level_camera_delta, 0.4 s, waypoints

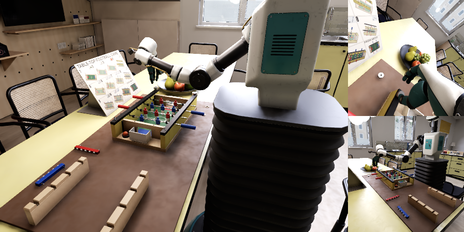R -112 382 1223, 1 100 0, 25 0 97, 36, tips 15 21 124, 24 72 125, 7 73 126, -10 40 66, -22 39 60. Base. Camera 1286, 0 45 90, 100 0 0

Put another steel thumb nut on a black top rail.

R463544542500447501495t501503500i500499500m500498499r500500500l500500500 B500500500
